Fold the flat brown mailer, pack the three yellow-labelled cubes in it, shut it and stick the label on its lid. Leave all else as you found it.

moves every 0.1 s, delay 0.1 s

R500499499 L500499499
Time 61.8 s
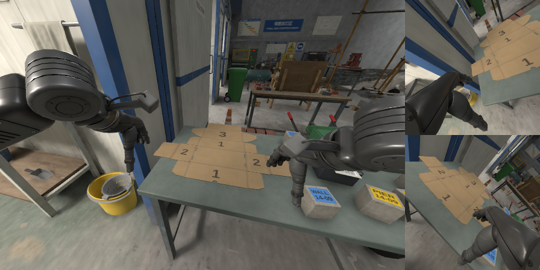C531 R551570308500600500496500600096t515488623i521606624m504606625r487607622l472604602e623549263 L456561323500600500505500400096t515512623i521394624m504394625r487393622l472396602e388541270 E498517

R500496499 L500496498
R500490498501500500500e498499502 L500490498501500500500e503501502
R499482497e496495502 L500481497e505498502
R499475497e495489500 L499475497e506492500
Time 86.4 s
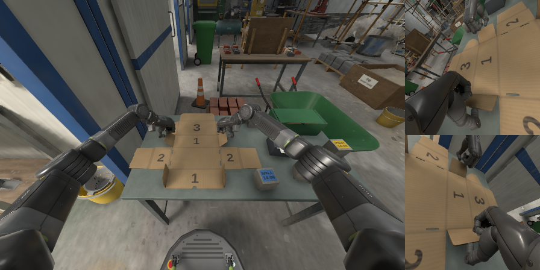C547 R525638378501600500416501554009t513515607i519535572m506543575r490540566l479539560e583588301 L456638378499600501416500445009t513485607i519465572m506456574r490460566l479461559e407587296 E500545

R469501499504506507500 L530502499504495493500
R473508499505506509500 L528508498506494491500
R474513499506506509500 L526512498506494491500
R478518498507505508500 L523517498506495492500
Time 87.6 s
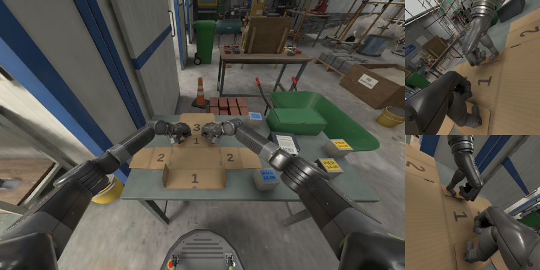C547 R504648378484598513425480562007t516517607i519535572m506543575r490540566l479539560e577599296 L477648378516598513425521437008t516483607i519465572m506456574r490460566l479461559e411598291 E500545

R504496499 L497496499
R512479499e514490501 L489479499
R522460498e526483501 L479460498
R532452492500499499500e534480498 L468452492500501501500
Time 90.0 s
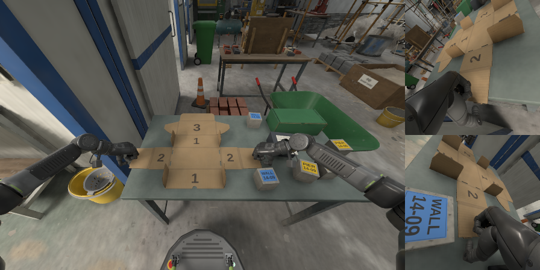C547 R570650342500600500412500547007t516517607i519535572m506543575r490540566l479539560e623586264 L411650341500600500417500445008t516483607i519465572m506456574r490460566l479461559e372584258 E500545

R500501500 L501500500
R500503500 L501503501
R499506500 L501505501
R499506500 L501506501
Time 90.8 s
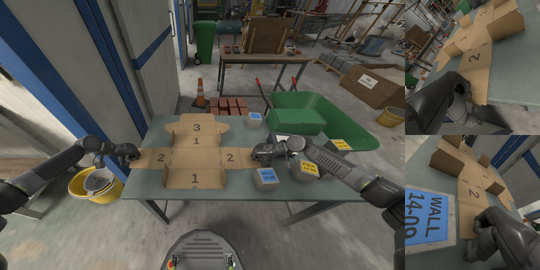C547 R568652342500600500412500547008t516516607i519535572m506543575r490540566l479539560e622588265 L412653342500600500417500445008t516484607i519465572m506456574r490460566l479461559e374586259 E500545

R493500500 L507499499
R494500499 L507499500
R495497499 L506497500
R496493499 L505492500
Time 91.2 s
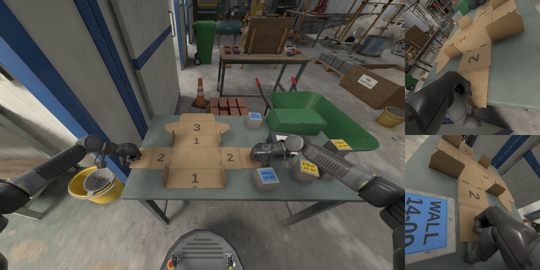C547 R568652342501600500412501547010t514514608i519535572m506543575r490540566l479539560e622588265 L413652342499600500416500446010t514486608i519465572m506456574r490460566l479461559e374586259 E500545

R495488500 L505487500
R495485500 L505484500
R492481499 L508481499
R489477499 L511477499
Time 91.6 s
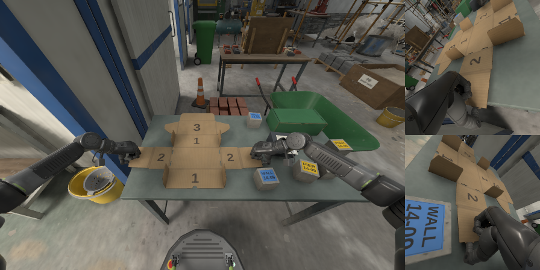C547 R567646342501600500411500547010t513514608i519535572m506543575r490540566l479539560e623586265 L414646342499600500416500446011t513486608i519465572m506456574r490460566l479461559e373584259 E500545

R484472499 L516473499
R479471500 L522471499
R473472500 L527472499
R468476500 L532477500
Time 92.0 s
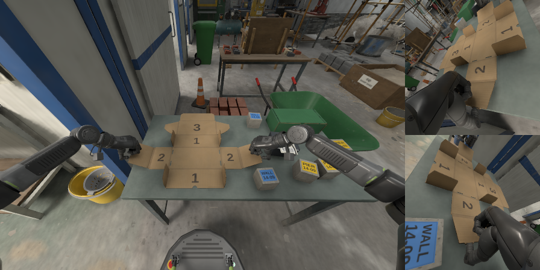C547 R561636343501600501412501547011t513513608i519535572m506543575r490540566l479539560e623584268 L420636343499600501416500446011t512486608i519465572m506456574r490460566l479461559e372581260 E500545

R464483499e492499516 L536483500e504498511
R462490500 L538489500
R461496500 L539496500
R460501500 L540501500
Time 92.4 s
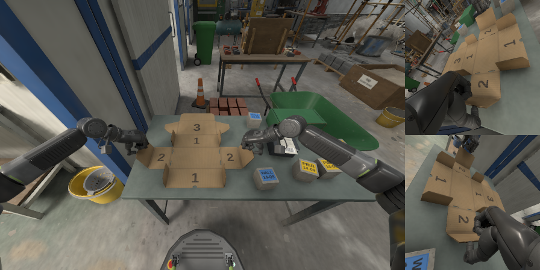C547 R548628343501600500411500547007t515516607i519535572m506543575r490540566l479539560e619583275 L433629343499600501416500446008t515483607i519465572m506456574r490460566l479461559e374580265 E500545

R462506500 L538506500
R464509500 L537509500
L521507499
R506502499 L494501499
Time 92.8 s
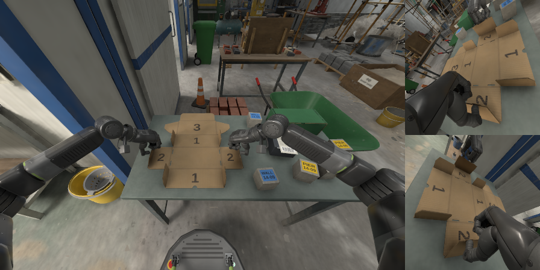C547 R535630342501600500411501546007t516517607i519535572m506543575r490540566l479539560e613587279 L446630342500600500416499446007t516483607i519465572m506456574r490460566l479461559e378584269 E500545

R529497499 L472497499
R538497498 L463497498
R538503498 L462502498
R536508500 L464508499
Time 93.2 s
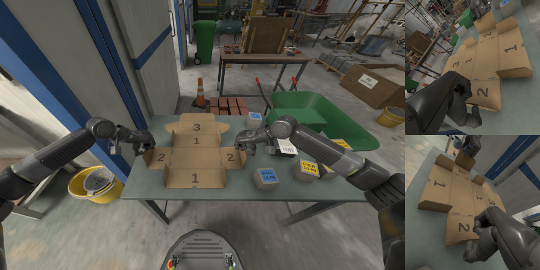C547 R547630342500600500412500547007t516517607i519535572m506543575r490540566l479539560e619584273 L434630342500600500416500446008t516483607i519465572m506456574r490460566l479461559e374581264 E500545

R531502500 L470502500
R519486500 L482487500
R499473499 L501473502
R476471499500499500500 L522470504500502501500
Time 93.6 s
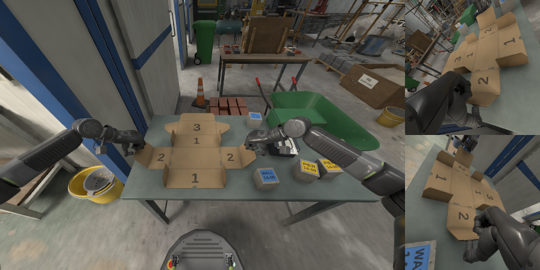C547 R555627342500600500412500547007t516517607i519535572m506543575r490540566l479539560e622582270 L426627342500600500416500445008t516483607i519465572m506456574r490460566l479461559e372578261 E500545

R460477500500497500500e485498524 L534477512500506500500e514501528
R454485501500495499500 L536485523500512500500
R455492502500494499500 L531492532500516500500
R454496501500492500500 L531495536500519500500
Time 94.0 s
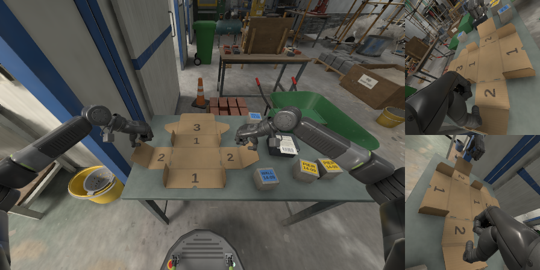C547 R539620342501600500409501542007t516517607i519535572m506543575r490540566l479539560e615582280 L439620350500600500409500458008t516483607i519465572m506456574r490460566l479461559e380580275 E500545

R456496501500492501500 L529496536500519500500
R455496500500492501500 L530496537500519500500
R456496500500492500500 L529495536501519501500
R456496500500492500500 L529495536501519501500
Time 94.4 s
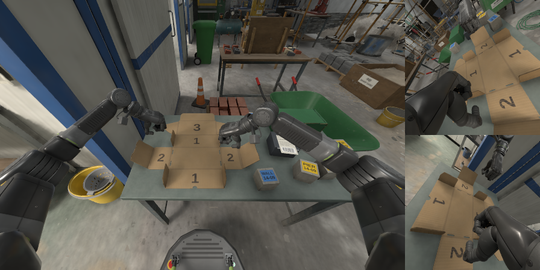C547 R521619342500600500405500531007t516517607i519535572m506543575r490540566l479539560e604585289 L450619365500600500402500482008t516483607i519465572m506456574r490460566l479461559e398580293 E500545

R465496500500494500500 L523496528501515500500
R481498499500497500500 L512498515500508500500
hold
hold
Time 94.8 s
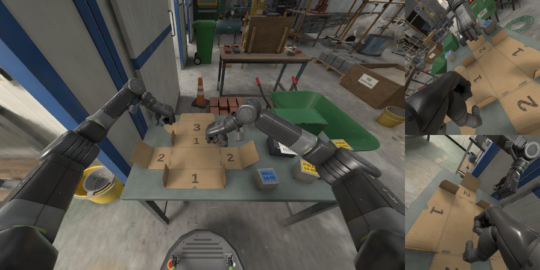C547 R512619342501600500403501526007t516517607i519535572m506543575r490540566l479539560e597585294 L456619372500600499400500497008t516483607i519465572m506456574r490460566l479461559e411576301 E500545

hold
hold
hold
R501499500
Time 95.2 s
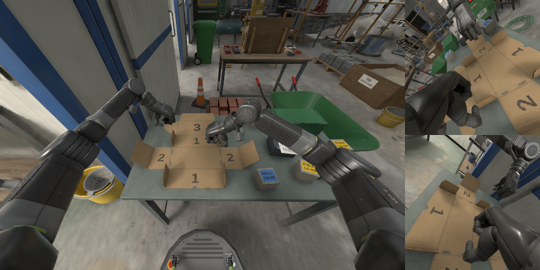C547 R512619343500600500403500526007t516517607i519535572m506543575r490540566l479539560e597585294 L456619372500600500400500496008t516483607i519465572m506456574r490460566l479461559e411576302 E500545

R501499500
hold
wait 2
Lt500500501i500501504
Lt501504508i501497527
